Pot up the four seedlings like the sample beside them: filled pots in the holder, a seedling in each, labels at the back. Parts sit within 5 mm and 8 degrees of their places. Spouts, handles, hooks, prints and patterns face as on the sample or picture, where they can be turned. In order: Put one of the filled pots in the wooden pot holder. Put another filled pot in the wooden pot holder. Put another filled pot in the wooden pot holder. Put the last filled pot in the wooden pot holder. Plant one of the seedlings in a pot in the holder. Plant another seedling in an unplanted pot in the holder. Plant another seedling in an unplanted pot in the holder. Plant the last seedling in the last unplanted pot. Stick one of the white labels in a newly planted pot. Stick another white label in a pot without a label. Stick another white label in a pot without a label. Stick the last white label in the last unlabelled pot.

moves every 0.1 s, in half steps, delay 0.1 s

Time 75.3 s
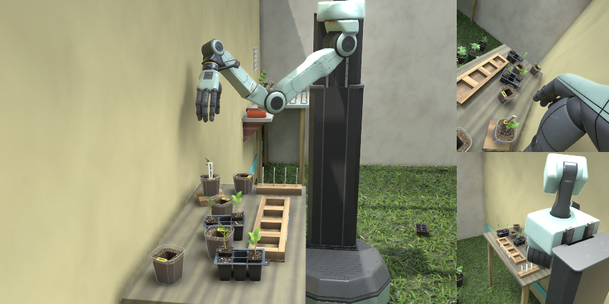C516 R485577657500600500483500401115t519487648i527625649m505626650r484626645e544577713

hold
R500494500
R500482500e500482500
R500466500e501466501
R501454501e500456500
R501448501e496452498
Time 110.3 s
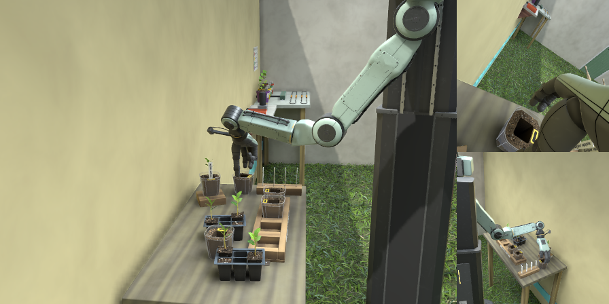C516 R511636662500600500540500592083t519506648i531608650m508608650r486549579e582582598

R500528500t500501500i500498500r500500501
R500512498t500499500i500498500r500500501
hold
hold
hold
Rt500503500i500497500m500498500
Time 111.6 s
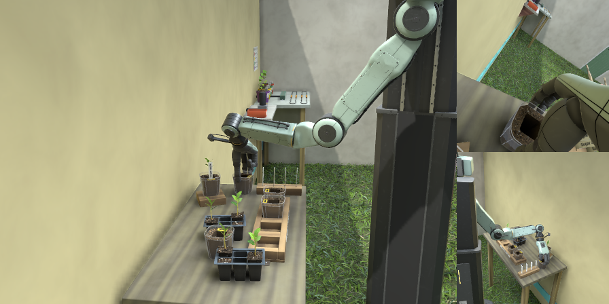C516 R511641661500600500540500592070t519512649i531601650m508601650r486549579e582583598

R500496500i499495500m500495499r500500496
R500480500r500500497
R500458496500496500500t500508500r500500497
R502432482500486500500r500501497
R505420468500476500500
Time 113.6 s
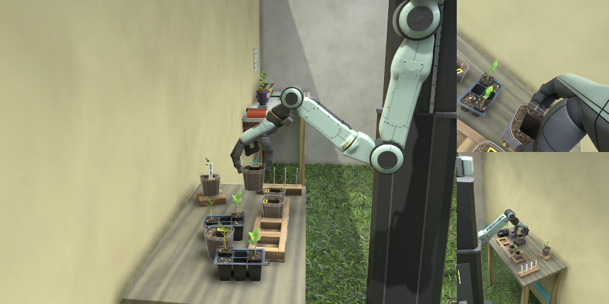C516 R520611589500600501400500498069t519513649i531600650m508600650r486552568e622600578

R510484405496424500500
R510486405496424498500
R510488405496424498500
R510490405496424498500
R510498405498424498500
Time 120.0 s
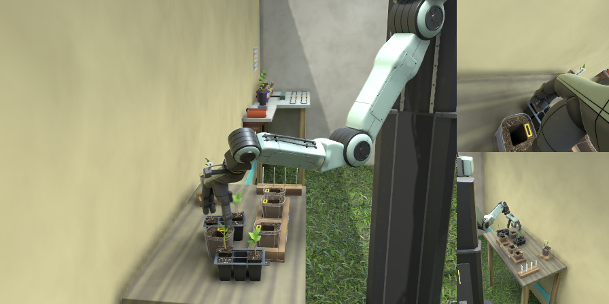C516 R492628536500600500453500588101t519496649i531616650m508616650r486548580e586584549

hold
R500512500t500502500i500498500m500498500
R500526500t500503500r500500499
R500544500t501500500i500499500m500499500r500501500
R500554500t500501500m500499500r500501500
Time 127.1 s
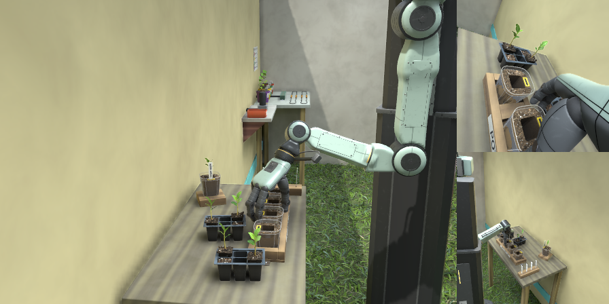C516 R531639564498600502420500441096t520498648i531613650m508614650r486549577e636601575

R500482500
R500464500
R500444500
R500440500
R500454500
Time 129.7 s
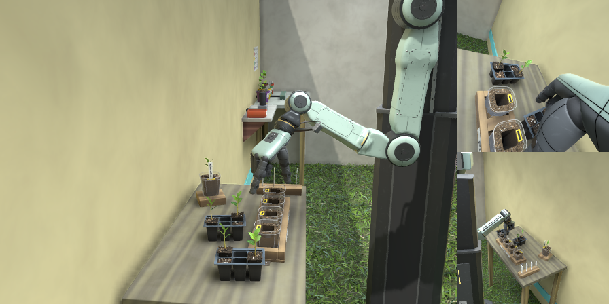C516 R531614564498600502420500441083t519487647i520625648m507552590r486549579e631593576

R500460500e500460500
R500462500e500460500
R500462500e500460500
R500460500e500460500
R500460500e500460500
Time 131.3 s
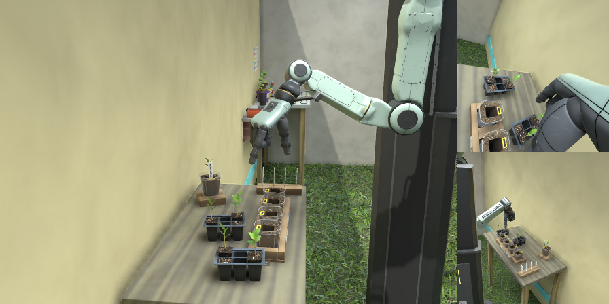C516 R531592564498600502420500440083t519487647i520625648m507552590r486549579e631569576

R460514497507470511500t500509501i500488501
R442522495509456517500t500510501i500489500
R430526494508444521500t500510500i500490500
R424528494508440525500t500510500i500490500
R424530496506440527500t500510500i500490500
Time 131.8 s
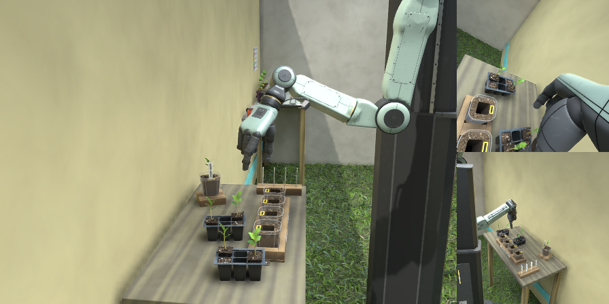C516 R516598562482598506449496414059t520501649i520606650m507552590r486549579e616567578

R426530496502442526500t500510500i500490500
R430536498500448524500t500510500i500489500
R436540499498458520500t500510500i500489500
R456538498499474512500t500510500i500489500
R478530500500490504500t500510500i500489500
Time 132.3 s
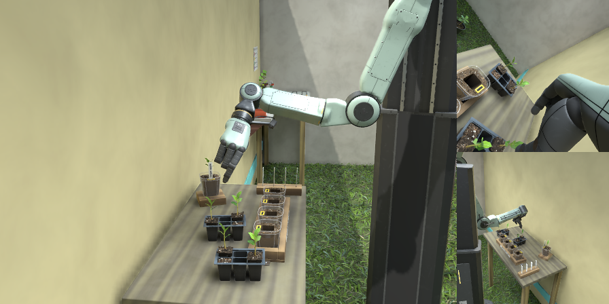C516 R496607561462592493496491400036t520516649i520589650m507552590r486549579e598561581

R492516499500498502500t500510500i500494500
Rt500510500i500494500
Rt500502500i500498500
Rt500503499i501493499m500500498r500500499
R500502500t500502500i500497500m501500500r500500501
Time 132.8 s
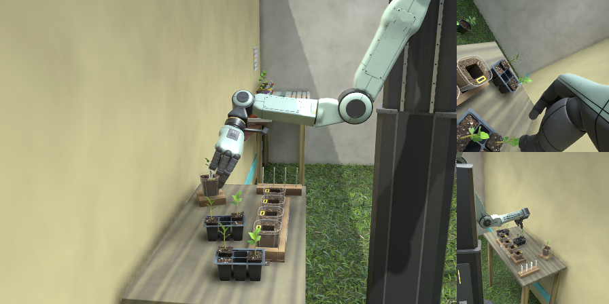C516 R494610561461592492498491400019t519528649i520580650m508552590r486549579e597561582

R496512502t500505500i500496500
R492524501t500505500m500500501r500500501
R484538501t500506500
R478554500t500505500i500499500
R476558500t500503499i501496499m500500499r500500499
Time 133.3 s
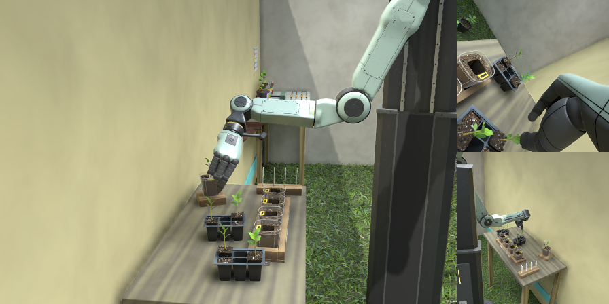C516 R491617561461592492498491400010t520535649i521575650m508552590r486549580e593559582

R478554500t500501500i500499500m500501500
R482542500t500501500
R488530499
R494516499i500501500
Rm500499500
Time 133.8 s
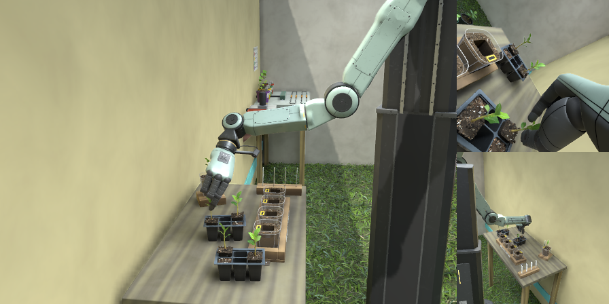C516 R486629561461592492498491400007t520537649i521574650m508553590r486549579e586556583

hold
hold
Rt500501500i500499500
Rt499505500i500495500
hold
Rt500505500i501495500
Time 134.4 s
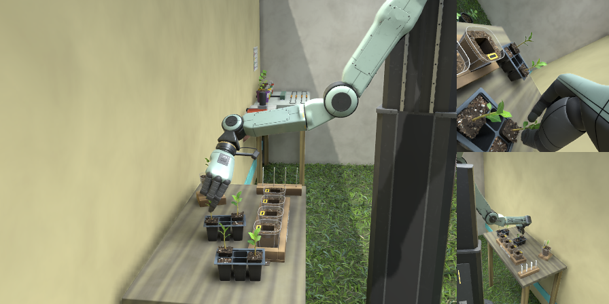C516 R486630561461592492498491400005t520539649i521573650m508552590r486549579e586555583

Rt500505500i500495500
Rt500504500i500495500
Rt500501499i500498499
Rt501502499i501497499m500500498r500500498
Rm500500497r500500497
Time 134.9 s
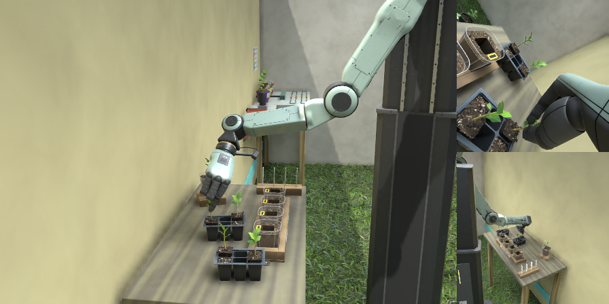C516 R486630561461592492498491400000t519543649i522568651m508552590r486549579e586555583

Rm500500496r500500497
Ri500498499m500500497
hold
hold
R500482500
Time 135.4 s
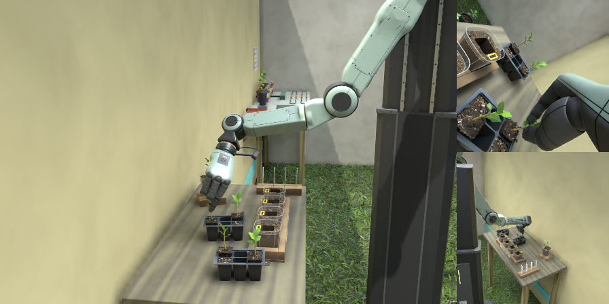C516 R486630561461592492498491400000t520543649i522568650m508552585r486549576e586555583

R500458500m500500499r500501499
R500424500
R502400502500502500500
R507404515500516500500
R514420527500532498500
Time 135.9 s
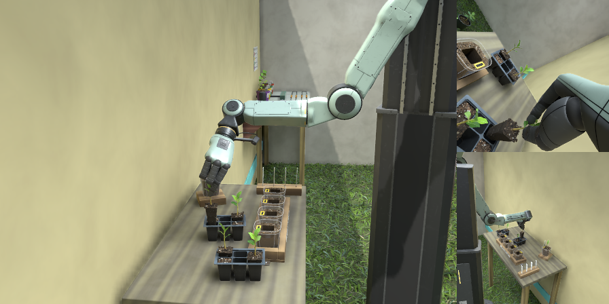C516 R486614561461592493497491400000t520543649i522568650m508552584r486550575e589557583

R519436538500544498500
R524456554500558500500
R531478563500572500500
R535490561500578502500
R540494554500576502500
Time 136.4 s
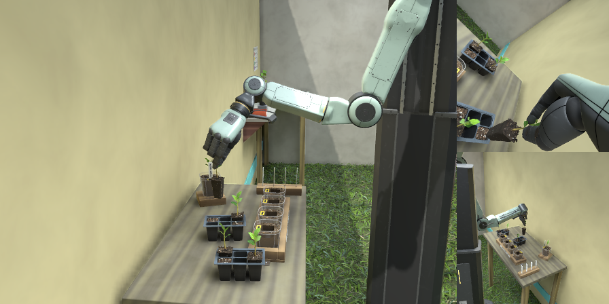C516 R493599576464592514446491416000t520543649i522568650m508552584r486550575e611566580

R543494540502568502500
R544494530502564500500
R546496524502562500500
R549498518502558500500
R551498512502556500500
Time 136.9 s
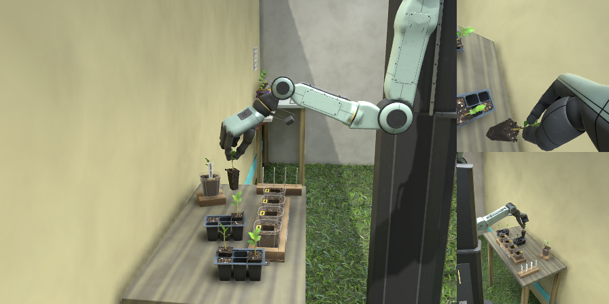C516 R506598586479592532407491464000t520543649i522568650m508552584r486550575e629568576

R553502511502558500500
R555508511502560500500
R549516510502552500500
R530526507502532500500
R514530503502516498500
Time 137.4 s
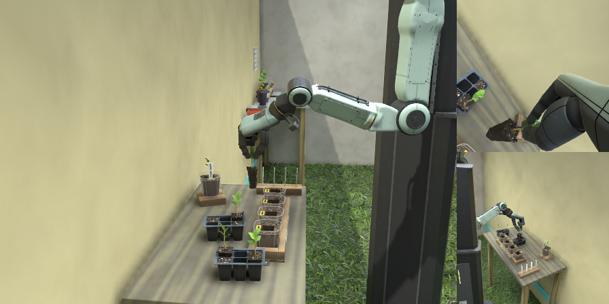C516 R520600589496592539401490513000t520543649i522568650m508552584r486550575e636569575

R504518500
hold
hold
hold
R516502497
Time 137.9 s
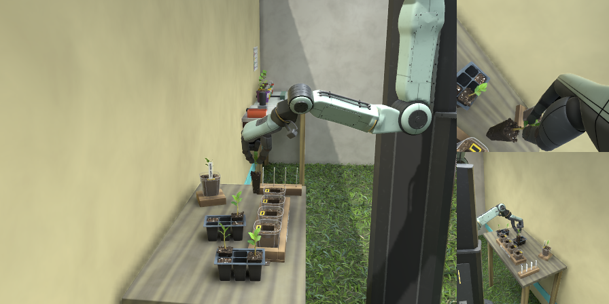C516 R521603590498592540402491517000t520543649i522568650m508552584r486550575e636569575

R534506497502500502500
R553512494502502502500
R563518493502502502500
R549536494502502502500
R526554496
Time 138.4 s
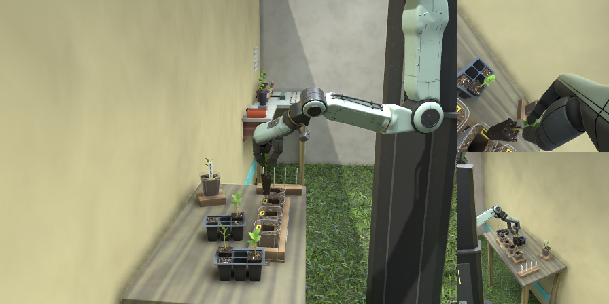C516 R533606588497591541402489518000t520543649i522568650m508552584r486550575e650568577

R510566499
R502570498
R500560500
R502546500
R502534500
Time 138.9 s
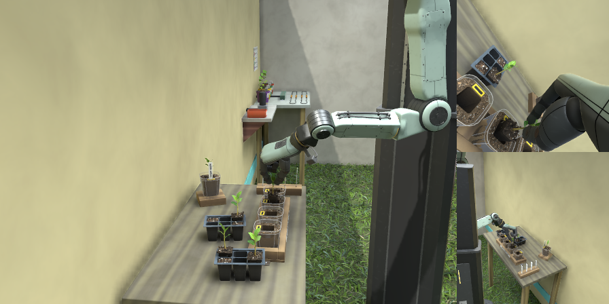C516 R535622588498591542402489519000t520543649i522568650m508552584r486550575e652567578

R500524500
R498512500
R500504500
hold
hold
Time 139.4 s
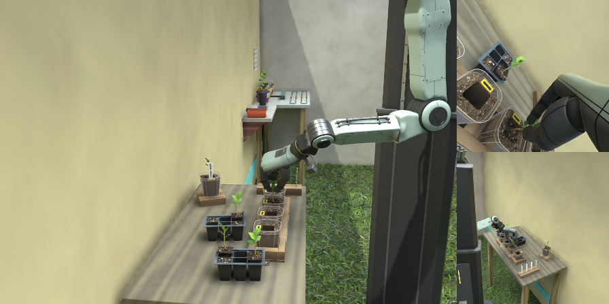C516 R535628588497591542402489519000t520543649i522568650m508552584r486550575e651567578

Rt499502499
Rt500501500i500499500
Rt500499500i500501500
hold
Rt500498500i500501500
Ri500502500
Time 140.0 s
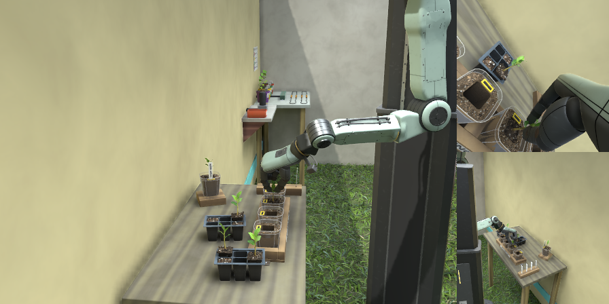C516 R535628588497591541402489518000t519543649i522569650m508552584r486550575e651567578

Rt500497500i499503500
Rt501494500i499507500m500500502r500500502
Rt501492500i499508500m500500503r500499503
Rt500494500r500499503
Rm500500503r500499503
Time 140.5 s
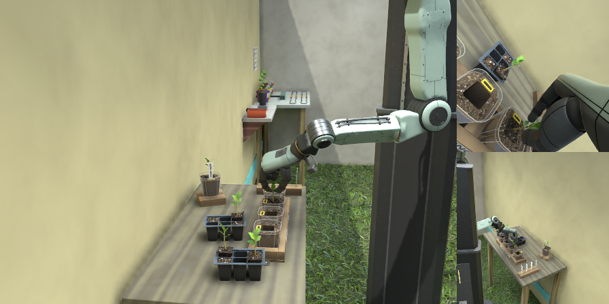C516 R535628588497591541402489518008t520537649i521575650m508552586r486549577e651567578

hold
R500498498
R499486494m500500501
R497470486
R496444472500498500500
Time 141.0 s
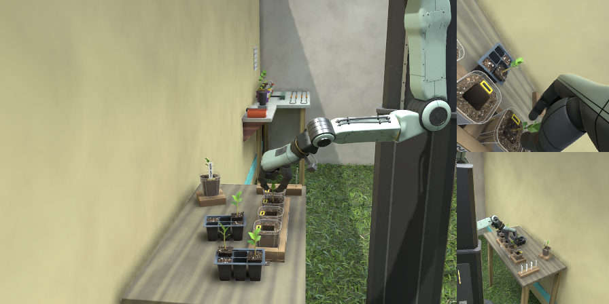C516 R535624587497591541402489518013t519533649i521578650m508552589r486548580e651567578

R496422457500494500500
R495420435500480500500
R497432415500462498500
R500454402500446498500
R499474394498434498500
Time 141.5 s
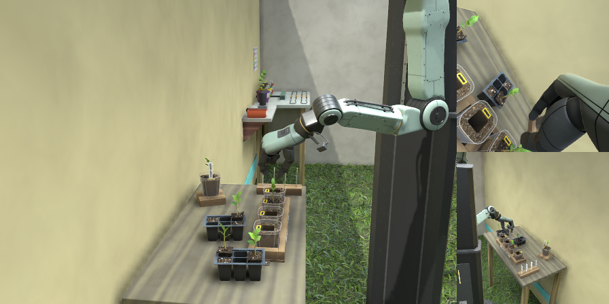C516 R533606567486591540401489492013t519533649i521578650m508552589r486548580e651567581

R497486395498430498500
R490488401498432498500
R482490408498434500500
R473490413496434500500
R465492421496436498500
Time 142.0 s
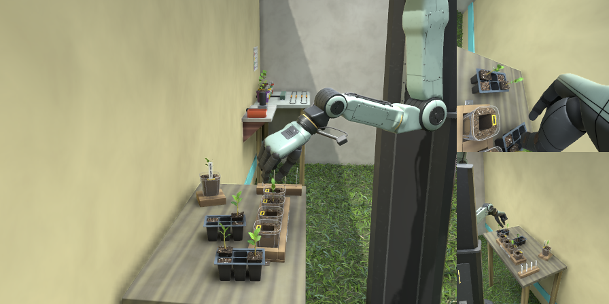C516 R529603540467591525425491434013t519533649i521578650m508552589r486548580e647568579

R456490424498436498500
R448492425498436498500
R438496429498436498500
R433504432498438498500
R432524446498448500500
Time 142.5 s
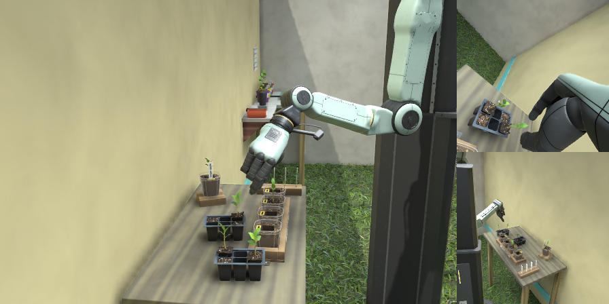C516 R515602519460592503475492404013t519533649i521578650m508552589r486548580e622568571

R441542461498462500500
R459542481498478500500
R478532494498492500500
R492518499
hold
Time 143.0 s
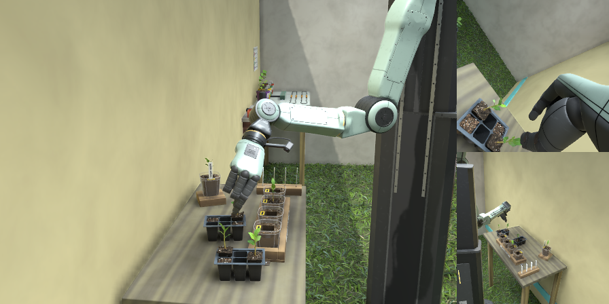C516 R505611513461592495493491401013t519533649i521578650m508552589r486548580e608565568

R500500502
hold
hold
R500502500i500499500
R496512500t500504500i500496500
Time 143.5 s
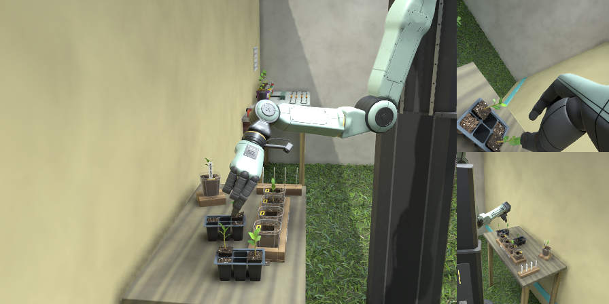C516 R505611513461592494493491401013t519533649i521578650m508552589r486548580e608565568

R490524501t500503499i500497499m500500499r500500499
R482542500t500503499i500497499m500500497r500500497
R476554500t500501500i500499500m500500501r500500501
R476558502i500499500m500500501r500500501
R478554502m500500499r500501499
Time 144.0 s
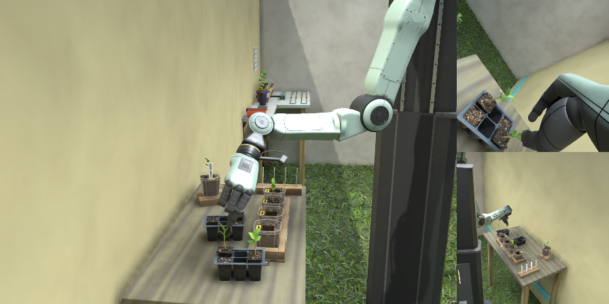C516 R500623514461592495493491401008t519537648i521575650m508552589r486548579e603563567

R484540503t500501500i500498500m500500497r500500497
R490528501t500499500i500501500m500500501r500500501
R494514499t500502500i500499500m500500501r500500501
R498504500t500501500i500501500m500500502r500500502
hold
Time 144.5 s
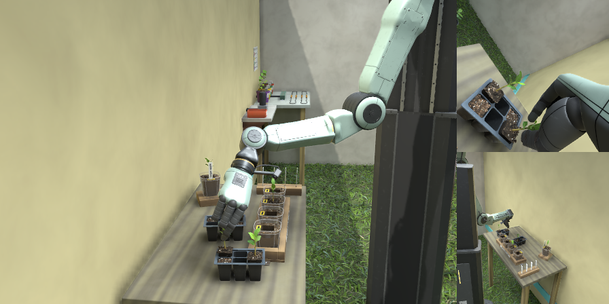C516 R497630514461592494493491401006t519537648i521574650m508552589r486549579e599562567

hold
Rt500501500
Rt500504500i500497500
hold
Rt500504500i500497500
Rt500504500i500497500
Ri501497500
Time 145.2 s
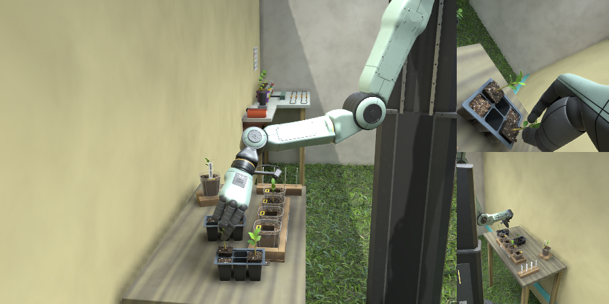C516 R497630514461592494493491401001t520542648i521571650m508552589r486548579e600562567

Rt500503500i501496500
Rt499500500i499500500
Rt500502499i500499499m500500498r500500498
Rm500500497r500500497
Rt501503499i501497499m500500497r500500497
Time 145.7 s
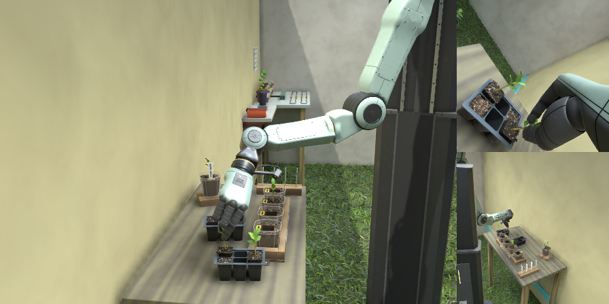C516 R497630514461592494493491401000t519544648i522570650m508552588r486548578e600562567

Ri500497500m500500497r500501498
Rr500501498
R500496500
R500484500m500500499
R500464500
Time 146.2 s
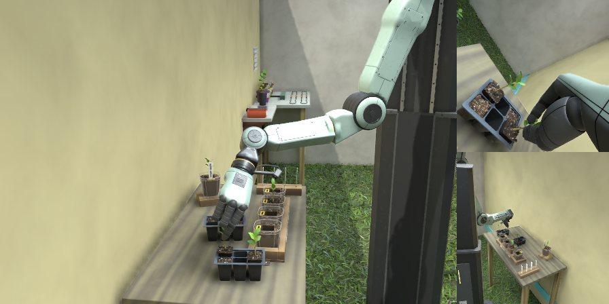C516 R497629514461592494493491401000t520544648i521569650m508552585r486549575e600562567

R500430500
R502406502500504500500
R507404509500520500500
R513414517500536500500
R516436521500546500500
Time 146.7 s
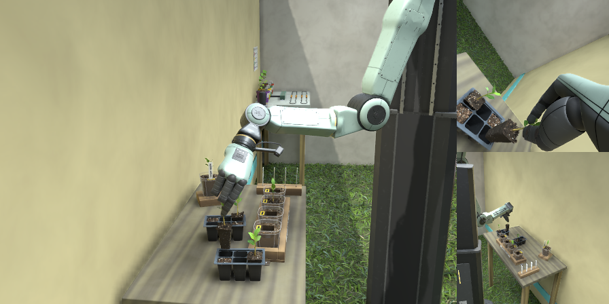C516 R498608515460592498483491402000t520544648i521569650m508552584r486549575e606564568

R518460526500554500500
R518476528500558500500
R518484528500558500500
R518490528502558500500
R516494527502558500500
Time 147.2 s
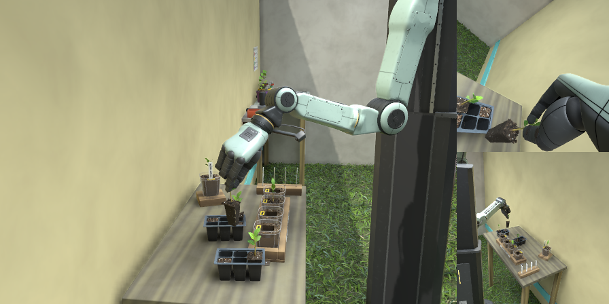C516 R503600523464592516441491420000t520544648i521569650m508552584r486549575e617567569

R516496527502558500500
R516496527502558500500
R518496530502560500500
R517498534502564500500
R519502536502568500500
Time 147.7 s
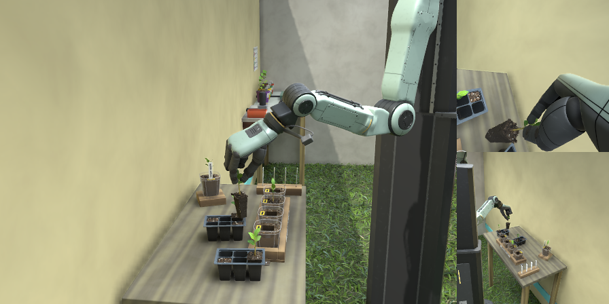C516 R509598533480592534405491469000t520544648i522569650m508552584r486549575e620567566

R519510536502570500500
R514522529502556498500
R507530517502532498500
R503524506502514498500
hold
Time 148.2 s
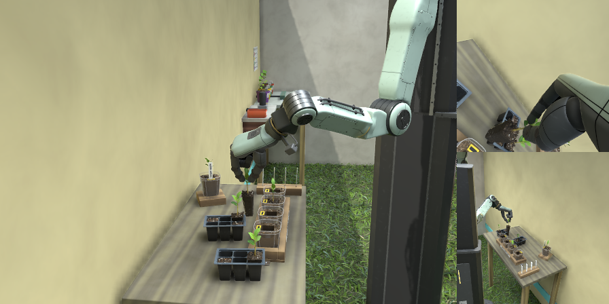C516 R513603540498592540402491516000t520544648i522569650m508552584r486549575e616566562

R502502500
hold
hold
hold
R514502497500500502500
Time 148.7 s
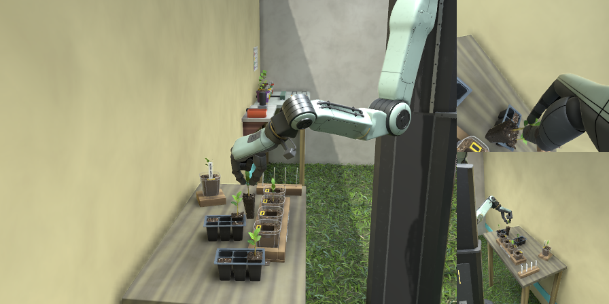C516 R513603540498592540402491517000t520544648i522569650m508552584r486549575e616566562

R535506495502500504500
R555512495501498506500
R563518491501498508500
R549536492501498506500
R526554496
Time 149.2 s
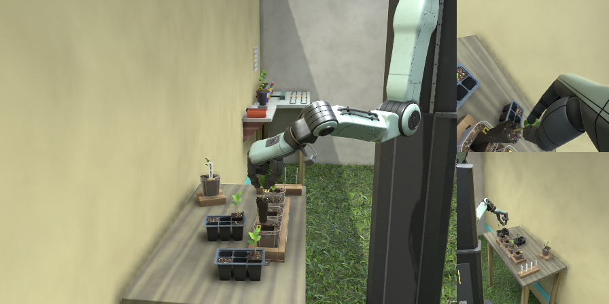C516 R526608538492591541402485515000t520544648i522569650m508552584r486549575e627568568

R510566499
R502568500
R500560500
R500546500
R500534500
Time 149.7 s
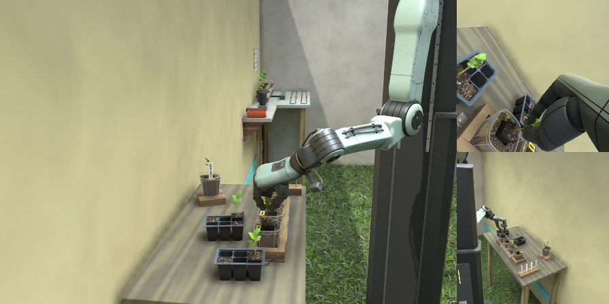C516 R527623538493591542402485515000t520544648i521569650m508552584r486549575e628568569

R500524500
R500512500
hold
hold
Rt500501500i500499500
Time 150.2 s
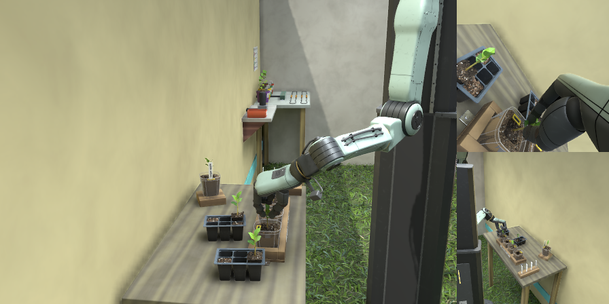C516 R527628538493591541402485515000t520545648i521569650m508552584r486549575e628568568

Rt499500500i500499500
Rt500499500i500501500
hold
Rt501498500i500502500
hold
Rt500495500i499505500
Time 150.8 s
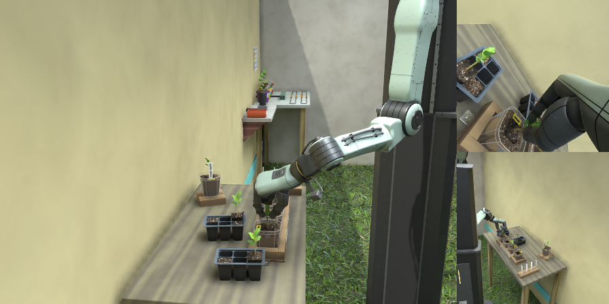C516 R527628538493591541402485515000t520543648i521571650m508552584r486549575e628568568

Rt500492500i499508499m500500503r500499502
Ri499507500r500499504
Rt500495500
Rm499500503
Rr500500501
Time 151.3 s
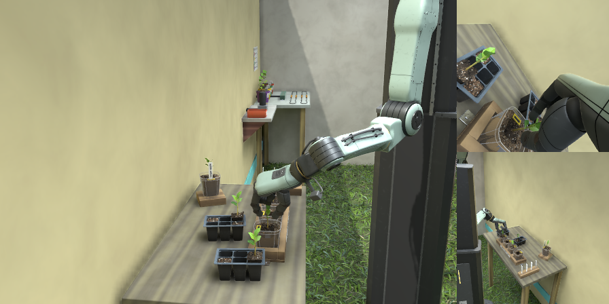C516 R527628538493591541402485515012t519534648i520579650m508552588r487548579e628568568

R500492496r500500501
R497474490
R496448476498504500500
R494420457492512499500
R494418447480526502500
R499438446467544505500
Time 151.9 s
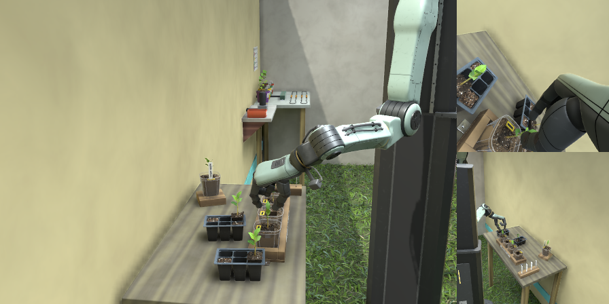C516 R526617533494592539403485519013t519534648i520579650m508552589r486548580e625568566

R502460450461558509500
R504476454461562513500
R506488458462560517500
R507494462466558521500
R511498465470556526500
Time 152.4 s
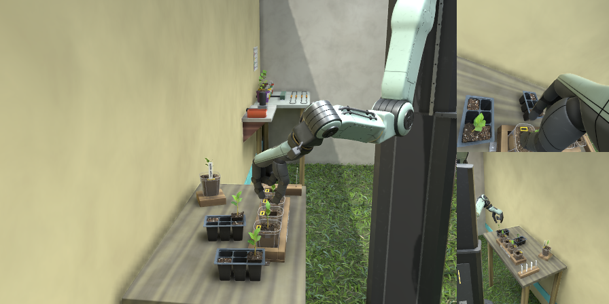C516 R527607517493600504431492572013t519534648i520579650m508552589r486548580e616565555

R511500465476554528500
R509502467478554528500
R507508466482552529500
R503514466486550529500
R499518470490542525500
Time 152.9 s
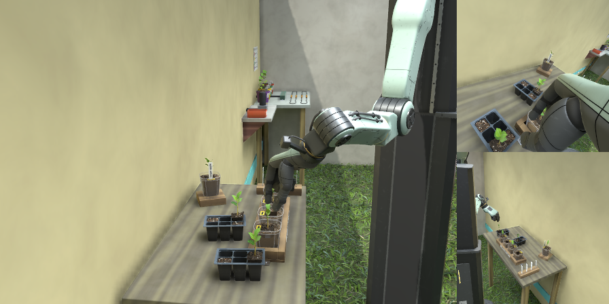C516 R528608507464593494477497597013t519534648i520579650m508552589r487548580e613562547

R492524481494528518500
R491522491497514510500
R494512498
hold
hold
